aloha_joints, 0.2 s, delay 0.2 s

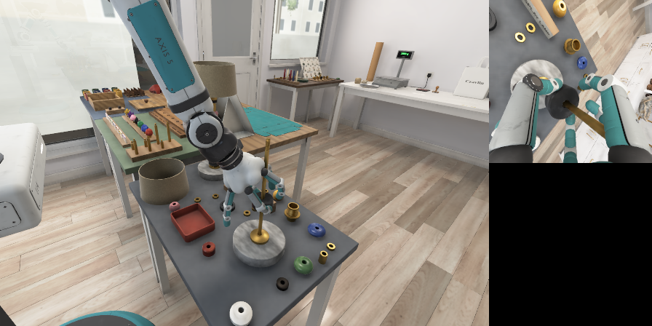R joints 16 29 128 -1 -14 73, 589 -153 173, 58 -17 -80, -3 -98 18, 53, tips 0 -35 147, 34 -11 147, 21 29 146, -20 27 148, -112 -36 129. Torso joints 677. Base. Camera 257 -503 528, 52 71 -48, 81 -58 4
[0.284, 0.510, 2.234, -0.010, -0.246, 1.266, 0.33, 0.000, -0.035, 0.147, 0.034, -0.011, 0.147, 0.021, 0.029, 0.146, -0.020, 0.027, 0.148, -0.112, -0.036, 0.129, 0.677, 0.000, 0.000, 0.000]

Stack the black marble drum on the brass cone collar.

[0.283, 0.710, 2.179, -0.006, -0.391, 1.262, 0.24, 0.000, -0.023, 0.144, 0.034, -0.011, 0.147, 0.021, 0.028, 0.146, -0.012, 0.016, 0.142, -0.112, -0.036, 0.130, 0.677, 0.000, 0.000, 0.000]
